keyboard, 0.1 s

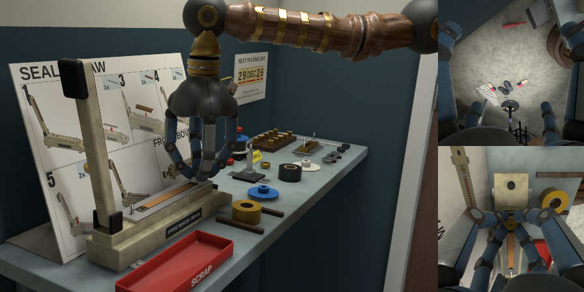R -24 278 841, 0 100 0, 25 0 -97, 19, tips 0 -19 178, 19 0 178, 0 20 179, -20 0 178. L -305 80 394, 0 100 0, 30 0 95, 195, tips 0 110 179, 110 0 179, 0 -110 179, -110 0 179. Base. Camera 365, 1 26 96, 100 -5 0

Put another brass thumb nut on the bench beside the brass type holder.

R> r3 x15
